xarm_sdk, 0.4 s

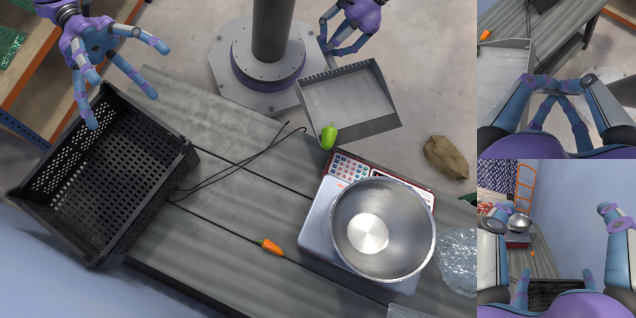R 640 -218 488, 61 79 -7, 71 -58 -40, 195, tips 0 -110 179, 109 0 179, 0 109 179, -109 0 179. L 263 198 195, 47 -48 -74, -33 -87 36, 18, tips 0 15 174, 14 6 174, -10 -23 178, -23 -9 176. Camera 958 97 1239, -28 -7 -96, -23 97 -1
right.set_servo_cartesian([640.5, -218.0, 488.1, -99.9, -66.1, -28.4])
right.set_gripper_position(850)
right.move_thumb(0.0, -109.6, 178.9)
right.move_index(109.4, 0.0, 179.0)
right.move_middle(0.0, 109.4, 179.0)
right.move_ring(-109.4, 0.0, 179.0)
left.set_servo_cartesian([262.7, 197.6, 195.2, 154.1, -34.6, -5.4])
left.set_gripper_position(78)
left.move_thumb(0.0, 15.1, 173.6)
left.move_index(14.4, 5.7, 173.9)
left.move_middle(-10.4, -22.5, 177.7)
left.move_ring(-23.4, -9.3, 176.0)

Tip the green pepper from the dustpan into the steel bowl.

right.set_servo_cartesian([640.4, -217.9, 488.2, -100.0, -66.1, -28.4])
left.set_servo_cartesian([299.9, 230.8, 272.9, 154.3, -35.0, -9.0])
left.set_gripper_position(13)
left.move_thumb(0.0, -0.2, 164.4)
left.move_index(-7.5, 0.0, 157.1)
left.move_middle(0.5, 11.2, 155.4)
left.move_ring(6.4, -0.1, 157.1)
